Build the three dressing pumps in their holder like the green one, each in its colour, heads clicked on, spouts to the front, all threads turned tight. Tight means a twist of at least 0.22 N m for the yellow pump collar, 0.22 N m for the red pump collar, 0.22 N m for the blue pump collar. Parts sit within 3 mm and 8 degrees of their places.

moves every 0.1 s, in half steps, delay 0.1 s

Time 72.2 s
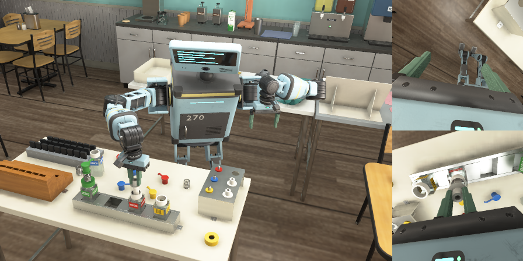C530 R447720526500600501404500528021e416671596 L586704621500600500401500488110e653669655

hold
hold
R502512500
R502522500
R500528500
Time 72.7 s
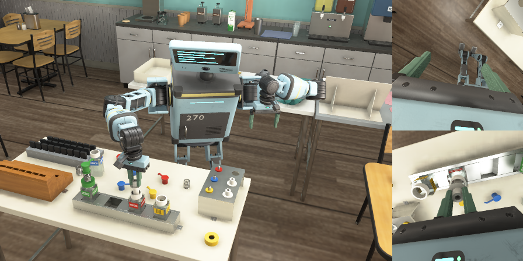C530 R448722526500600501404500528021e415672596 L586704621500600500401500488110e653669655

R500526500
R500524500
R500518500
R500512500
R500508500
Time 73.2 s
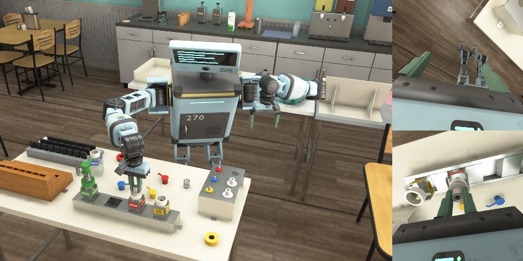C530 R448729526500600501404500528021e415675596 L586704621500600500401500488110e653669655

hold
hold
R498502500500500500519
hold
R500500500
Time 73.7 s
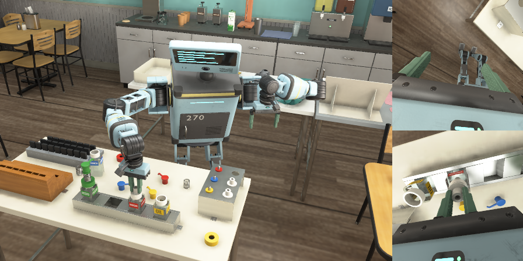C530 R447730526500600501404500528035e415676596 L586704621500600500401500488110e653669655

hold
R500498500
R500488500
R500472500
R500446500e505468505
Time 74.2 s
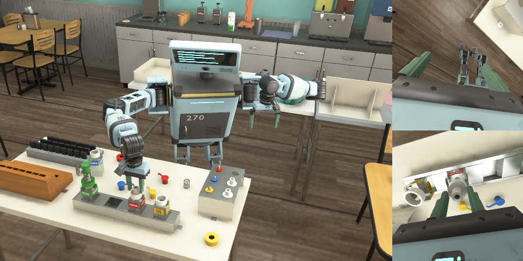C530 R447728526500600501404500528040e415675596 L586704621500600500401500488110e653669655

R500424500e509462505
R502414500e516462502
R502420500
R500438500
R500464500
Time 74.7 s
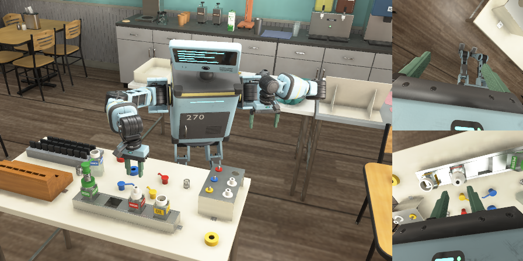C530 R448708526500600501404500528040e418666596 L586704621500600500401500488110e653669655

R500484500
hold
hold
R500500500 B500500499
B502496492
B506490478
